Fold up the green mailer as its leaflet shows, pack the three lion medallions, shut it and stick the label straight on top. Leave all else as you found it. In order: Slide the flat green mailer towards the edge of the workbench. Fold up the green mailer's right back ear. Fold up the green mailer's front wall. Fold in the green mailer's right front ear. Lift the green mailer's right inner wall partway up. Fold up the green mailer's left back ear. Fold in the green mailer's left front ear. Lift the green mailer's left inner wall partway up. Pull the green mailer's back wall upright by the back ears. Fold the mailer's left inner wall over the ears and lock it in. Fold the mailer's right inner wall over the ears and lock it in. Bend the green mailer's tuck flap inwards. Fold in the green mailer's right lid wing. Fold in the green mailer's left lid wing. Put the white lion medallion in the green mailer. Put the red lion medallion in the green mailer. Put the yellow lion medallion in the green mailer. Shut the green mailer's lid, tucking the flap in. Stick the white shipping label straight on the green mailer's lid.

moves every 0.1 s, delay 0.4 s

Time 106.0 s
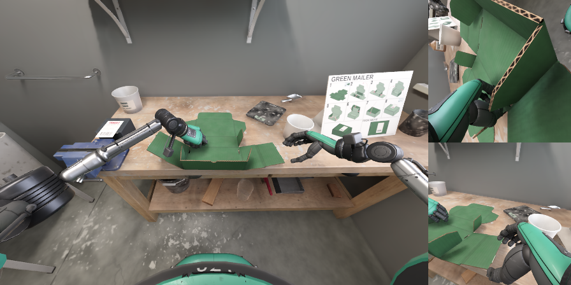C546 R568599334442581509495485599060t515509624i521585625m504584625r488585622l472586610e616575224 L473620362472586543404473491010t514448619i522441621m504406623r488413622l473430609e407572280 E500543

L497516498m504497501
Lm504498501
L496515498m504499502
Lm504500502
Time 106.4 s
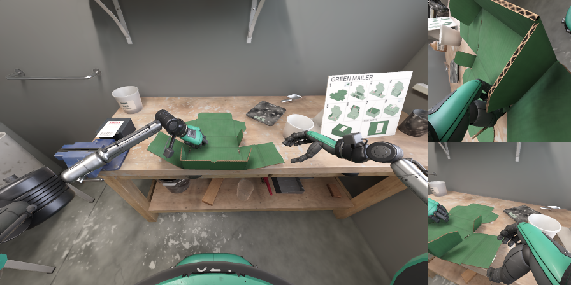C546 R568599335442581509495485599060t515509624i521585625m504584625r488585622l472586610e616575225 L473621363472585544404473491009t514448619i522441621m504407622r488413622l473430609e407573280 E500543

Lm504501502
Rt500501500i500499500m500499500r500499500 Lt502502500i499495503m502508503r500507500l500497500
R496498505500496497500t500506500i500494500m500493500r500493500l500495500 L498507497t501533505i501481505m500516504r500510500l500491500
R491495509501490494500t500512500i500488500m500488500r500488500l500489500 L502497495t501534505i501473505m501512505r500503499l500488500
R489493512502487492500t500502500i500499500m500499500r500494500l500495499 L508491495496497500500t500535503i500469504m501507504r500496499l500488500
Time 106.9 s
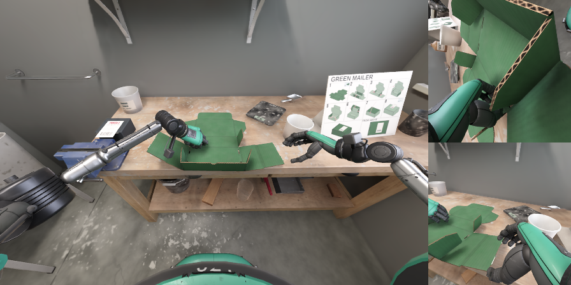C546 R568599335442581509495485599060t515509624i521585625m504584625r488585622l472586610e616575224 L473621363473585544404474491008t514449619i522442620m504409621r488413622l473430609e407573280 E500543

R490492512503487492500t501512498i500494499m500498499r500495500l500495499 L514489495495493496500t500518501i499471501m500498501r500494500
R491493510503487492500t500501500i500496500m500497500r500497500l500499500 L517491494494490493500i498481499m500495499l500496500
R491493509503486492500t500503500m500495500l500497500 L518492494494488490500i499499500m500495499
R490492510503486492500t500498500i500501500m500499500 L518494493494487488500i500509501l500499500
